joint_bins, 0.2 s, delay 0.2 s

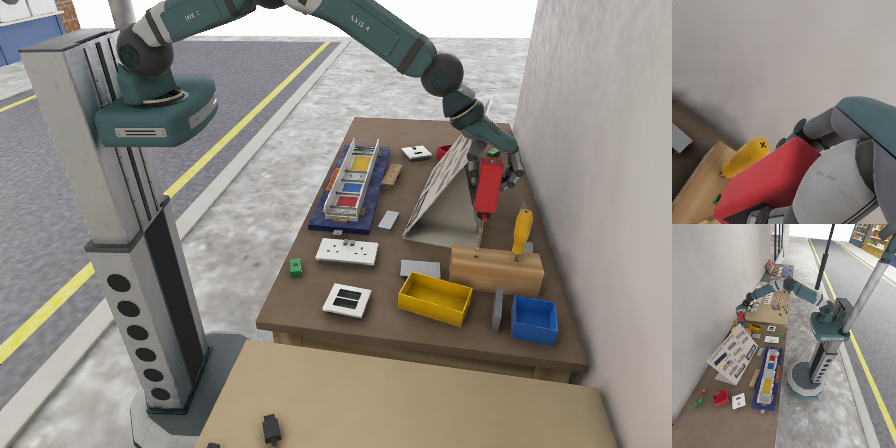R joints 14 60 61 21 0, 790 -165 262, 0 0 -100, 97 -25 0, 36, tips 15 20 124, 24 70 125, 7 71 125. Torso joints 865. Base. Camera 551 -992 688, -8 84 -54, 100 7 -3

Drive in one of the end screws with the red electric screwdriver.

128 128 128 128 128 56 128 128 128 128 128 128 128 128 128 128 128 128 128
